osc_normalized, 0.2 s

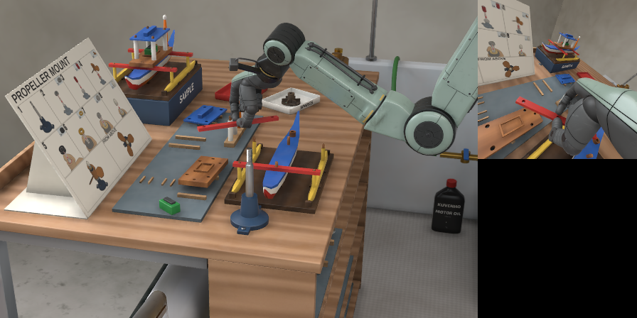R 678 -2 115, 15 13 -98, 66 -75 0, 1, tips 22 41 128, 24 68 131, 8 54 75, -13 51 67. Base. Camera -31 1499 804, 39 -82 -42, -91 -42 -1

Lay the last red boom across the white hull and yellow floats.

[-0.149, -0.099, 0.012, -0.004, 0.006, -0.214, 1.00, 0.000, 0.000, 0.000, 0.000, 0.000, 0.000, 0.000, 0.000, 0.000, 0.000, 0.000, 0.000, 0.000, 0.000, 0.000]
